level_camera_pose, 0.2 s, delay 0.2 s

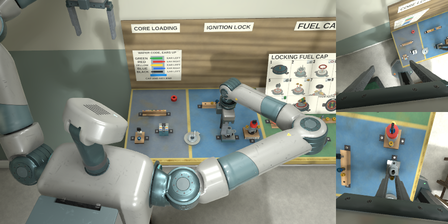R 230 1067 819, 0 100 0, 0 0 -100, 24. L -285 633 949, 0 100 0, 98 0 -19, 128. Base. Camera 1133, -2 75 66, 100 2 0
R557767455500600500500500400024 L429658487500600500598500481128 B500500500

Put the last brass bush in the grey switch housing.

R557765455
